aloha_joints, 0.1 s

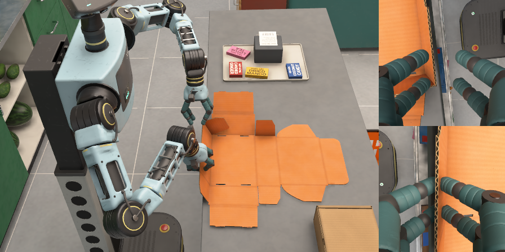R joints 21 48 -57 134 36 -74 65, 347 -75 916, 26 34 -90, 96 1 28, 0, tips 18 -9 128, 19 4 127, -19 5 127, -19 -8 128. L joints 60 57 -81 135 69 -72 69, 326 90 970, 4 -31 -95, -99 13 -8, 27, tips 18 22 131, 19 -22 131, -19 -21 131, -19 21 131. Torso joints 785. Base. Camera 405 -1112 2070, -7 73 -68, 100 4 -5
[1.044, 0.989, -1.406, 2.362, 1.203, -1.257, 1.204, 0.24, 0.018, 0.022, 0.131, 0.019, -0.022, 0.131, -0.019, -0.021, 0.131, -0.019, 0.021, 0.131, 0.359, 0.839, -0.989, 2.332, 0.629, -1.293, 1.139, 0.00, 0.018, -0.009, 0.128, 0.019, 0.004, 0.127, -0.019, 0.005, 0.127, -0.019, -0.008, 0.128, 0.785, 0.000, 0.000, 0.000]

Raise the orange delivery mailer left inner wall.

[0.977, 0.976, -1.460, 2.375, 0.965, -1.181, 1.279, 0.04, 0.018, 0.015, 0.129, 0.019, -0.012, 0.127, -0.019, -0.011, 0.128, -0.019, 0.011, 0.128, 0.359, 0.840, -0.988, 2.332, 0.631, -1.291, 1.138, 0.00, 0.019, 0.010, 0.117, 0.019, -0.023, 0.108, -0.019, -0.025, 0.106, -0.019, 0.026, 0.101, 0.785, 0.000, 0.000, 0.000]
